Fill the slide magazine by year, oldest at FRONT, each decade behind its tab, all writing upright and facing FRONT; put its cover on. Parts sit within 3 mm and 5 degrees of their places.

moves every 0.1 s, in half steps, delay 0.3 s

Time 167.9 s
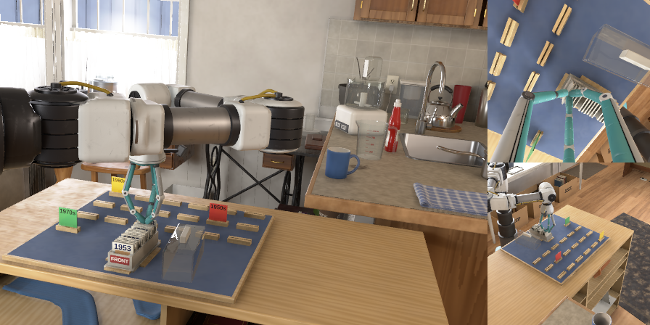C515 R449622543502600500478500402000t500493699i504504699m496504699e515546486

Rt500506498i494496497m506496497
Rt500499500i501500500m499500500
Ri501500500m499500500
Rt500499500i501501500m499501500
Rt500499500i502501500m498501500
Rt500497500i503502500m496502500
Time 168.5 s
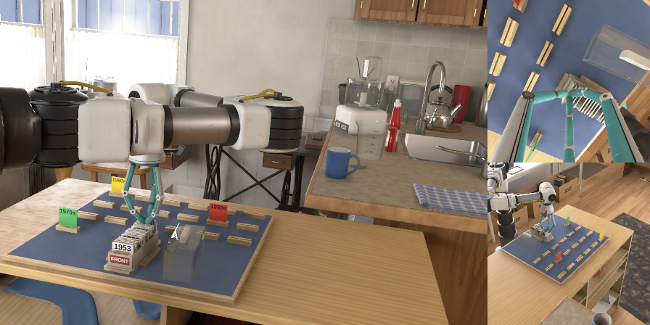C515 R449622543502600499478500402002t500491699i505504699m495504699e515546486

Rt500492500i508504501m491504501
Rt500494500i509504501m490504501
Ri509503501m490504501
Ri507502500m493503501
R499494497m495502501
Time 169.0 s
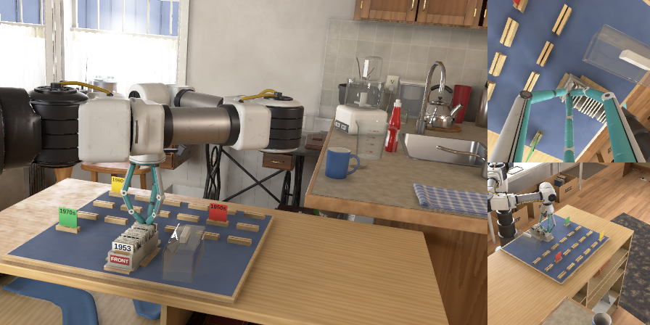C515 R449622543502600500478500402011t500486699i509507699m491506698e515546486

R499488497i502501500
R508478506i497499500
R524470519m502499500
R549472541i497499500m504498500
R571480562
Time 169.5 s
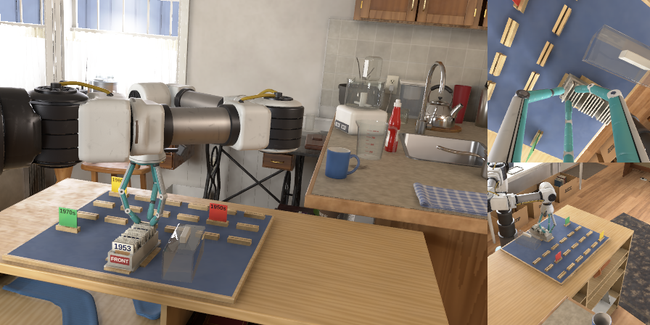C515 R449622543502600499478500402027t500483699i519510699m481510700e515546486

R587490575
R594492583502500501500m501500500e500506504
R596494584e497508510
R598492585502500501500
R596494584502502501500
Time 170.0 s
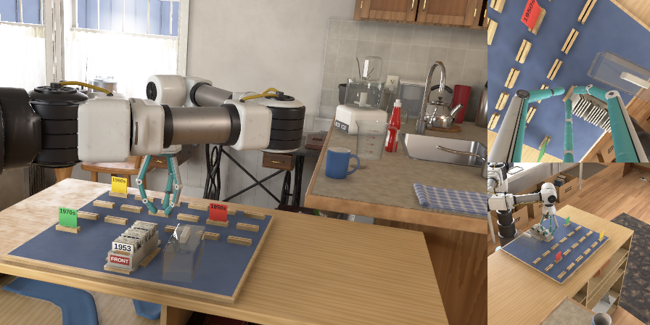C515 R461618555501600499478499402022t500483699i515509699m485508700e515546486

R594494583
R586496574
R577500565503500499500
R557506547
R538512531
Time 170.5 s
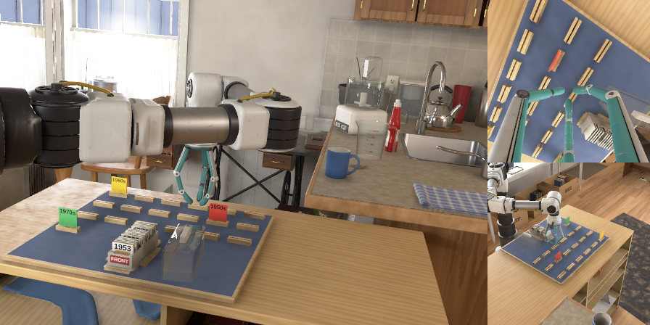C515 R479617571500600499478499403022t500483699i515509699m485509700e514546489

R519514515
R507510504
hold
hold
hold
